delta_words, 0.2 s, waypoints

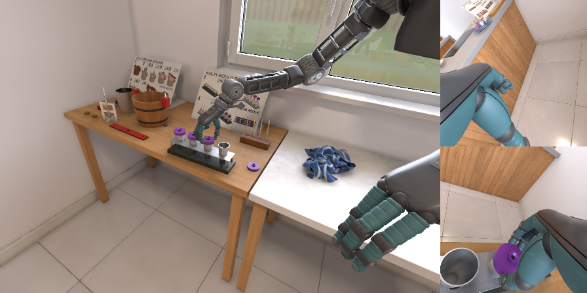R -23 445 754, 0 100 0, -89 0 -45, 47, tips 15 16 124, 24 78 125, 6 77 125, -10 42 58. L 221 225 165, 0 100 0, 97 0 23, 96, tips 15 12 123, 21 -106 124, 4 -106 125, -13 -107 122. Base. Camera 562, 3 54 84, 100 -6 0

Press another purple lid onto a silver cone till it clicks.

R right 1 down 1 close 15t500513498i499493499m500495499r500500500 B500500500
